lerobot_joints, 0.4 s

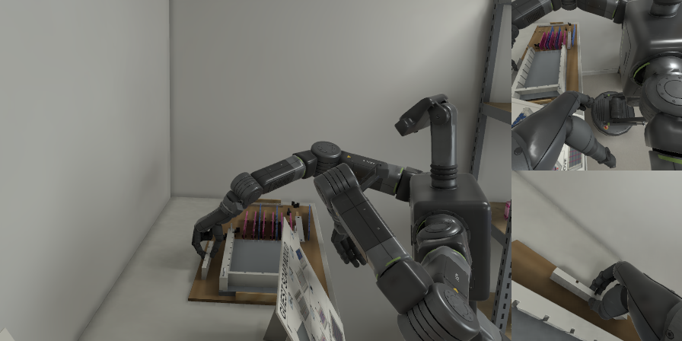R joints 109 8 -107 67 77 -55 55, 653 27 46, 0 0 -100, 98 22 0, 8, tips 15 34 124, 24 57 125, 7 57 125, -10 40 63, -21 39 57. L joints 78 86 -34 128 146 -103 7, 187 278 201, -58 4 -81, -36 89 30, 96, tips 15 12 123, 21 -106 124, 4 -106 125, -13 -107 122, -28 -104 102. Torso joints 212. Base. Camera 196 1338 659, 23 -94 -25, -97 -25 4
{"right_j1.pos": 108.7, "right_j2.pos": 7.9, "right_j3.pos": -107.5, "right_j4.pos": 66.7, "right_j5.pos": 76.9, "right_j6.pos": -55.1, "right_j7.pos": 54.8, "right_grip.pos": 8, "right_thumb_x.pos": 14.9, "right_thumb_y.pos": 34.4, "right_thumb_z.pos": 123.8, "right_index_x.pos": 23.6, "right_index_y.pos": 57.3, "right_index_z.pos": 125.3, "right_middle_x.pos": 6.6, "right_middle_y.pos": 57.4, "right_middle_z.pos": 125.3, "right_ring_x.pos": -9.6, "right_ring_y.pos": 40.0, "right_ring_z.pos": 63.1, "right_little_x.pos": -20.9, "right_little_y.pos": 39.2, "right_little_z.pos": 57.1, "left_j1.pos": 77.9, "left_j2.pos": 85.8, "left_j3.pos": -33.9, "left_j4.pos": 128.2, "left_j5.pos": 146.0, "left_j6.pos": -102.9, "left_j7.pos": 6.8, "left_grip.pos": 100, "left_thumb_x.pos": 15.1, "left_thumb_y.pos": 12.0, "left_thumb_z.pos": 123.1, "left_index_x.pos": 21.1, "left_index_y.pos": -105.7, "left_index_z.pos": 124.2, "left_middle_x.pos": 4.0, "left_middle_y.pos": -106.2, "left_middle_z.pos": 125.3, "left_ring_x.pos": -12.5, "left_ring_y.pos": -106.9, "left_ring_z.pos": 121.5, "left_little_x.pos": -28.1, "left_little_y.pos": -104.4, "left_little_z.pos": 102.2, "t1.pos": 211.7, "forward.pos": 0.0, "left.pos": 0.0, "turn_left.pos": 0.0}

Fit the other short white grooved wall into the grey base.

{"right_j1.pos": 112.2, "right_j2.pos": 8.8, "right_j3.pos": -104.7, "right_j4.pos": 66.1, "right_j5.pos": 82.0, "right_j6.pos": -57.5, "right_j7.pos": 47.8, "right_grip.pos": 0, "right_thumb_x.pos": 16.7, "right_thumb_y.pos": 44.7, "right_thumb_z.pos": 120.0, "right_index_x.pos": 22.6, "right_index_y.pos": 50.3, "right_index_z.pos": 123.3, "right_middle_x.pos": 5.6, "right_middle_y.pos": 51.4, "right_middle_z.pos": 122.3, "right_ring_x.pos": -9.6, "right_ring_y.pos": 40.0, "right_ring_z.pos": 58.5, "right_little_x.pos": -20.7, "right_little_y.pos": 39.7, "right_little_z.pos": 53.6, "left_j1.pos": 78.2, "left_j2.pos": 85.7, "left_j3.pos": -33.7, "left_j4.pos": 128.1, "left_j5.pos": 146.2, "left_j6.pos": -103.1, "left_j7.pos": 7.1, "left_grip.pos": 100, "left_thumb_x.pos": 15.1, "left_thumb_y.pos": 12.0, "left_thumb_z.pos": 123.1, "left_index_x.pos": 21.1, "left_index_y.pos": -105.7, "left_index_z.pos": 124.2, "left_middle_x.pos": 4.0, "left_middle_y.pos": -106.2, "left_middle_z.pos": 125.3, "left_ring_x.pos": -12.5, "left_ring_y.pos": -106.9, "left_ring_z.pos": 121.5, "left_little_x.pos": -28.1, "left_little_y.pos": -104.4, "left_little_z.pos": 102.2, "t1.pos": 210.4, "forward.pos": 0.0, "left.pos": -0.2, "turn_left.pos": 0.0}
